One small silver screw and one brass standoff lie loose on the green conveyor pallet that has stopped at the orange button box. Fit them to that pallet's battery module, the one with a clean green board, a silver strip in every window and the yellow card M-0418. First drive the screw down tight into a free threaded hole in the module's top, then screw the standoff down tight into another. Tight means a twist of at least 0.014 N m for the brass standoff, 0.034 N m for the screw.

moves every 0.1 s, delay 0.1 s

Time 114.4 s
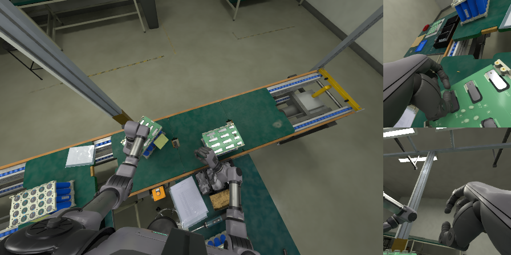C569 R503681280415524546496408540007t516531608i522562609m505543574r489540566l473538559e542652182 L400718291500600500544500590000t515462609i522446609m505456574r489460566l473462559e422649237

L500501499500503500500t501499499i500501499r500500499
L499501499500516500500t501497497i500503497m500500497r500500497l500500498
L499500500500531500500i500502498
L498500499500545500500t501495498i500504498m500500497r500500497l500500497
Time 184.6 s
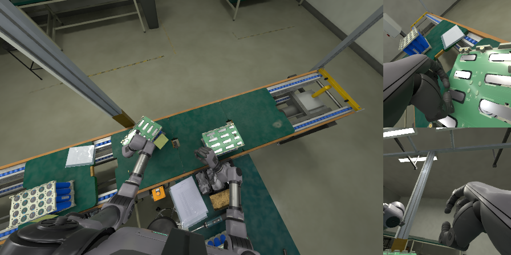C569 R503681280415524546496408540007t516531608i522562609m505543574r489540566l473538559e542652182 L399721291500600501593499535000t515465608i522443609m505456574r489460566l473462559e425652217

L502499500499448500500t500501500i500504500
L502499500498453500500
L501499500498469500500i500505500
L501499501499486499500i500505500
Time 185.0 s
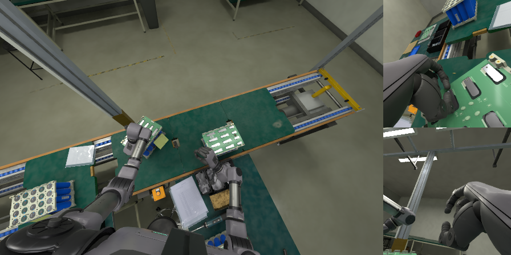C569 R503681280415524546496408540007t516531608i522562609m505543574r489540566l473538559e542652182 L399721291499600500549500587000t515466608i521446609m505456574r489460566l473462559e424649235

Lt500497499i500501499
Lt501494498i500503497m500500497r500499498l500500498
Lt501492497i500504496r500500497
L500500500t501494498i500504497m500500497r500500497l500500497
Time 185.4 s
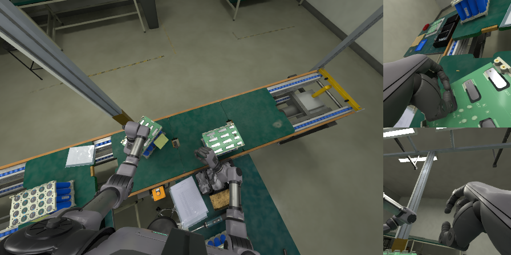C569 R503681280415524546496408540007t516531608i522562609m505543574r489540566l473538559e542652182 L400720291500600500543500590000t516463607i521448609m505456572r489460565l473462558e423648238

Li500505497m500500497r500500497
Lm500500497r500500497l500500498
L500500499500505500500m500500497r500500497l500500498
L499500499500519500500m500500497r500500497l500500498
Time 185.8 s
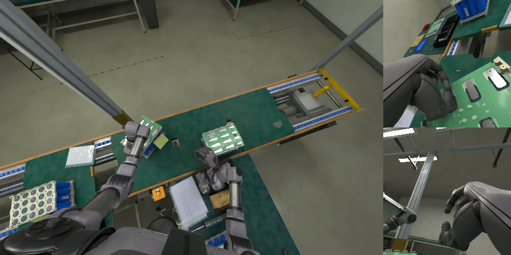C569 R503681280415524546496408540007t516531608i522562609m505543574r489540566l473538559e542652182 L400720291500600500544500590000t516463608i521447609m505456569r489460561l473462556e423648238

L499501499500534500500
L498501499500547500500i500506497m500500497r500499497l500499498
L498501499500554500500t500494498m500500497l500499498
L497501500501558501500l500499498
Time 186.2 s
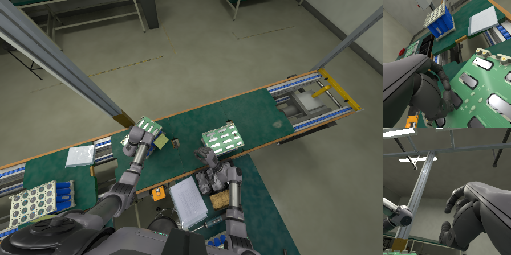C569 R503681280415524546496408540007t516531608i522562609m505543574r489540566l473538559e542652182 L399720291501600499582500557000t516463608i521448609m505456565r488459558l473462553e426651229

L497501500501558501500m500499498r500499499l500499498
L497501500501557500500t501494497
L498501501500557500500t501495498i500504497r500498499l500499499
L498500501500559500500t501496498i500503498m500500502r500500501l500500501
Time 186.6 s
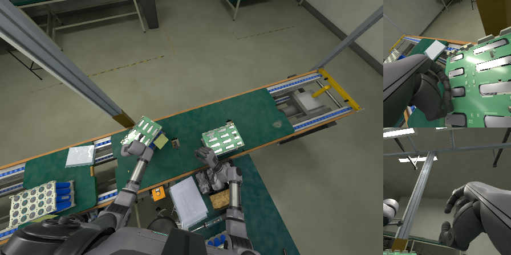C569 R503681280415524546496408540007t516531608i522562609m505543574r489540566l473538559e542652182 L398721291500600500598500479000t515463608i521448609m505455563r488458556l472461551e423651209

L498500501501557500500
L498501501501558499500m500500503r500501503l500500502
L499501502501557499500
L499501502500554499500
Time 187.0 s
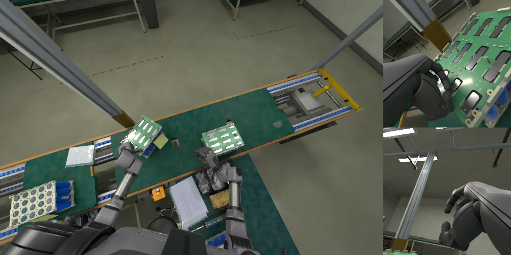C569 R503681280415524546496408540007t516531608i522562609m505543574r489540566l473538559e542652182 L398721292500600499552500414000t516463608i521448609m505455565r488458558l472461553e410646195

L499500501500549499500
L499500501501547499500
L499501501501546499500
L499501501500545500500
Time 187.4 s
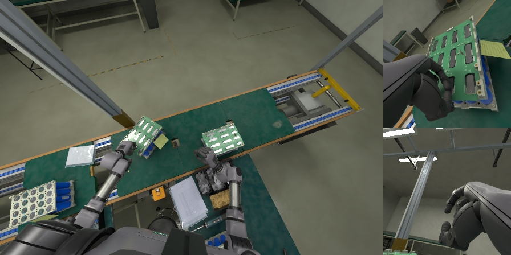C569 R503681280415524546496408540007t516531608i522562609m505543574r489540566l473538559e542652182 L398721292500600500485500401000t516463608i521448609m505455566r488458559l472460553e394638195

L499501501499545500500
L500501501499545499500
L500501501499548499500
L501500501499552499500
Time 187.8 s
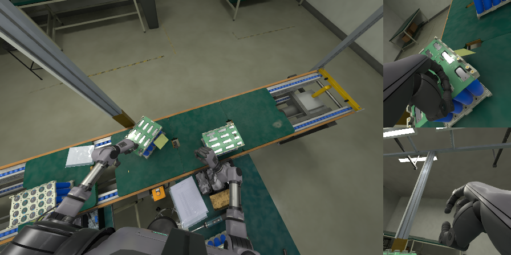C569 R503681280415524546496408540007t516531608i522562609m505543574r489540566l473538559e542652182 L399721293499600500430499429000t516463607i521448609m505455566r488458559l472460553e382631206

L501500501500556499500
L501500500500558498500
L501500500499557499500
L501500500499557500500
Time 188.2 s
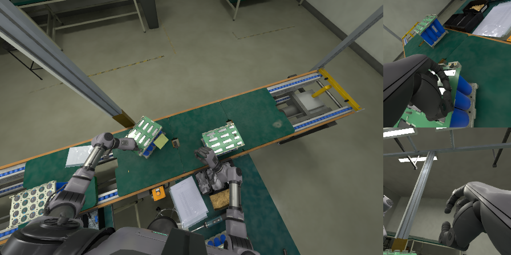C569 R503681280415524546496408540007t516531608i522562609m505543574r489540566l473538559e542652182 L400721293500600501400500500000t516463608i521447609m505455566r488458559l472460553e385634223

L501500499499557500500
L501500499499559500500
L501500499498554500500
L501500499498547501500m500501501l500501501
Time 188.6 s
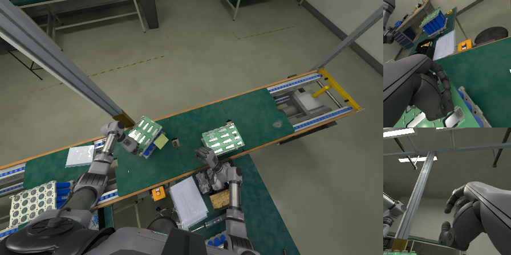C569 R503681280415524546496408540007t516531608i522562609m505543574r489540566l473538559e542652182 L400721292501600501431499572000t516462608i521447609m505455566r488458559l472460553e400640239

L501500500499532501500t500499500i500502499
L501500500499515501500t500501500i500500499m500499500l500499500
Li500499500m500499499l500499499
Li500498500
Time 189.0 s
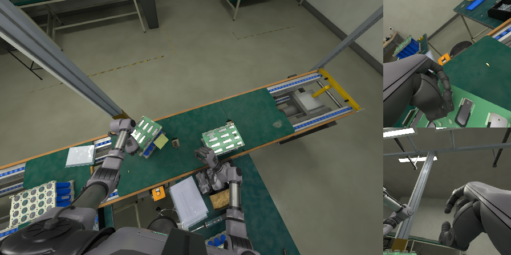C569 R503681280415524546496408540007t516531608i522562609m505543574r489540566l473538559e542652182 L400721292500600500462500593000t516463608i521447609m505455566r488458559l472460554e410643244

L500500500500500500500t500502500
Lt500502500i500496500m500501502r500501502l500501502
Lm500501505r500501504l500501504
Lm500500506r500501505l500501504
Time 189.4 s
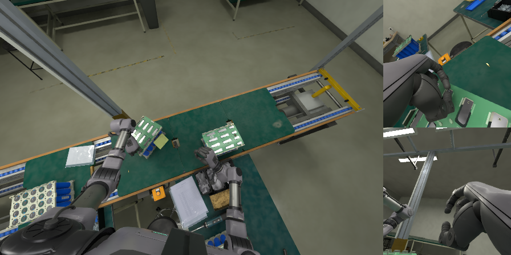C569 R503681280415524546496408540007t516531608i522562609m505543574r489540566l473538559e542652182 L400721292500600500462500593000t516465608i522444609m505456567r488459560l473461554e410643245

L500500500500490500500t499500501m500500505r500501504l500501504
L500500501500475500500m500500503r500500503
L498500501500460500500m500501502r500500502l500501502
L499500502500450500500
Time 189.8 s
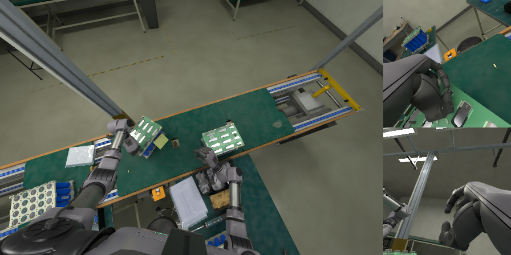C569 R503681280415524546496408540007t516531608i522562609m505543574r489540566l473538559e542652182 L400721292500600500443500582000t515465608i522443609m505456573r489460565l473462559e407642244

L499500502500444500500
L499500501501442499500t501500500
L498500501501441499500
L498500500501441499500
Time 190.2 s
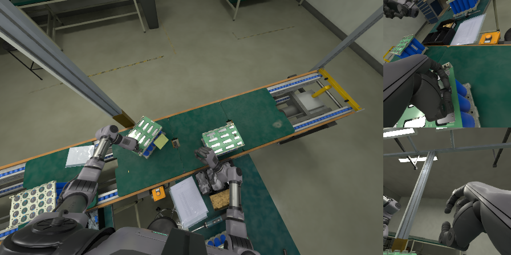C569 R503681280415524546496408540007t516531608i522562609m505543574r489540566l473538559e542652182 L400721293499600500402499519000t515465608i522443609m505457574r489460566l473463559e392638233

L499500501501441499500
L499500500501442499500
L499500499501446499500
L499500499502450500500
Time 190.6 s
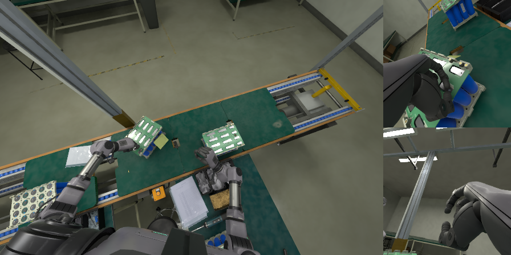C569 R503681280414524546496408540007t516531608i522562609m505543574r489540566l473538559e542652182 L398721293499600498419498441000t516464608i522443609m505457574r489460566l473463559e381631214

L500500499502454500500
L500500499502456500500t499501501
L500499499502455500500
L500500499501455500500
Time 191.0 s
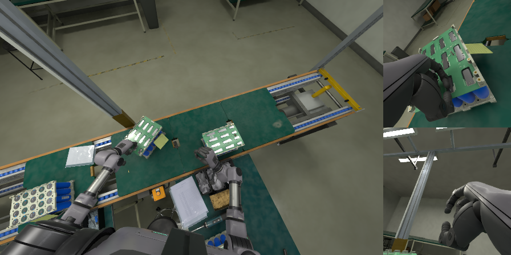C569 R503681280415524546496408540007t516531608i522562609m505543574r489540566l473538559e542652182 L398721293500600499471499404000t516465608i522443609m505457574r489460566l473463559e387634200

L501500499501453501500
L501500499501452501500
L501500499501448501500
L500500499501444501500
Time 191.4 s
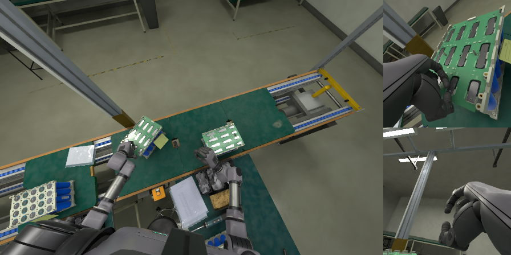C569 R503681280415524546496408540007t516531608i522562609m505543574r489540566l473538559e542652182 L398721292501600499536499407000t515465609i522443609m505457574r489460566l473463559e401641193

L501500499500442501500t501500500
L501500499500442501500
L502500499500441501500
L502500499499442501500
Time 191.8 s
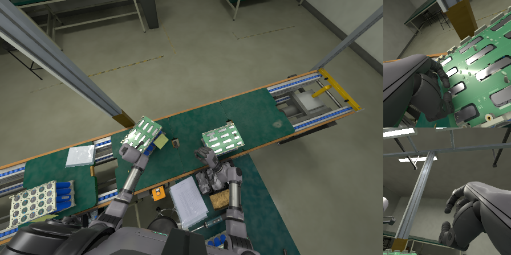C569 R503681280415524546496408540007t516531608i522562609m505543574r489540566l473538559e542652182 L398721291501600501592499462000t515465609i522443609m505457574r489460566l473463559e417649200

L503500499499442501500
L503500500499443501500
L503500500499443500500
L502499500499444500500
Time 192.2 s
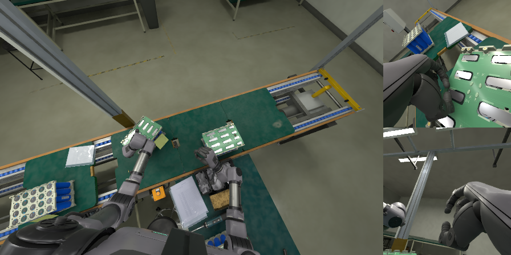C569 R503681280415524546496408540007t516531608i522562609m505543574r489540566l473538559e542652182 L399721291500600501592499540000t516465608i522443609m505457574r489460566l473463559e426652219

L502499500498448500500i500499501
L502499500498458500500
L501499500499475500500t499500500
L500500500499490500500
